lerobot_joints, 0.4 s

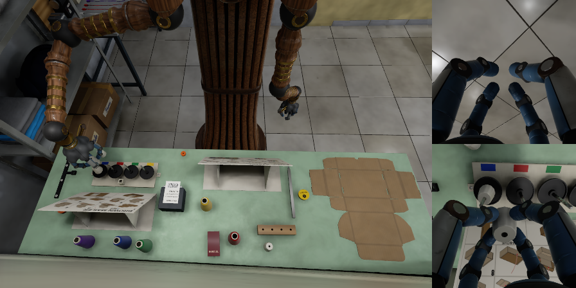R joints 93 82 -109 98 78 -72 -39, 491 -674 957, 0 -1 -100, 68 73 -1, 31, tips 0 -25 177, 26 0 177, 0 26 177, -25 0 177. L joints 91 -1 50 50 0 -50 -51, -178 441 426, 0 0 -100, 0 -100 0, 29, tips 0 24 178, 25 0 179, 0 -25 179, -25 0 179. Torso joints 475. Base. Camera 908 17 1975, -46 -7 -89, -6 100 -5
{"right_j1.pos": 92.8, "right_j2.pos": 81.8, "right_j3.pos": -109.2, "right_j4.pos": 97.5, "right_j5.pos": 78.2, "right_j6.pos": -72.4, "right_j7.pos": -39.0, "right_grip.pos": 16, "right_thumb_x.pos": 0.0, "right_thumb_y.pos": -24.6, "right_thumb_z.pos": 177.4, "right_index_x.pos": 25.5, "right_index_y.pos": -0.3, "right_index_z.pos": 177.4, "right_middle_x.pos": 0.2, "right_middle_y.pos": 26.0, "right_middle_z.pos": 177.3, "right_ring_x.pos": -25.1, "right_ring_y.pos": 0.4, "right_ring_z.pos": 177.0, "left_j1.pos": 90.6, "left_j2.pos": -0.7, "left_j3.pos": 50.2, "left_j4.pos": 50.3, "left_j5.pos": 0.5, "left_j6.pos": -49.9, "left_j7.pos": -51.1, "left_grip.pos": 15, "left_thumb_x.pos": 0.0, "left_thumb_y.pos": 24.4, "left_thumb_z.pos": 178.4, "left_index_x.pos": 24.6, "left_index_y.pos": 0.0, "left_index_z.pos": 178.7, "left_middle_x.pos": 0.0, "left_middle_y.pos": -24.7, "left_middle_z.pos": 178.8, "left_ring_x.pos": -24.5, "left_ring_y.pos": -0.1, "left_ring_z.pos": 178.7, "t1.pos": 474.7, "forward.pos": 0.0, "left.pos": 0.0, "turn_left.pos": 0.0}

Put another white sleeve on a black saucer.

{"right_j1.pos": 91.2, "right_j2.pos": 81.4, "right_j3.pos": -108.6, "right_j4.pos": 101.6, "right_j5.pos": 77.5, "right_j6.pos": -73.8, "right_j7.pos": -32.0, "right_grip.pos": 8, "right_thumb_x.pos": 0.0, "right_thumb_y.pos": -2.9, "right_thumb_z.pos": 164.8, "right_index_x.pos": -6.5, "right_index_y.pos": 0.5, "right_index_z.pos": 157.4, "right_middle_x.pos": 0.0, "right_middle_y.pos": -5.8, "right_middle_z.pos": 158.3, "right_ring_x.pos": 5.6, "right_ring_y.pos": 0.3, "right_ring_z.pos": 158.4, "left_j1.pos": 90.5, "left_j2.pos": -0.8, "left_j3.pos": 50.1, "left_j4.pos": 50.5, "left_j5.pos": 0.7, "left_j6.pos": -50.0, "left_j7.pos": -51.0, "left_grip.pos": 15, "left_thumb_x.pos": 0.0, "left_thumb_y.pos": 25.3, "left_thumb_z.pos": 178.3, "left_index_x.pos": 24.6, "left_index_y.pos": 0.0, "left_index_z.pos": 178.7, "left_middle_x.pos": 0.0, "left_middle_y.pos": -24.7, "left_middle_z.pos": 178.8, "left_ring_x.pos": -24.6, "left_ring_y.pos": -0.1, "left_ring_z.pos": 178.7, "t1.pos": 474.3, "forward.pos": -0.1, "left.pos": -0.1, "turn_left.pos": 0.0}
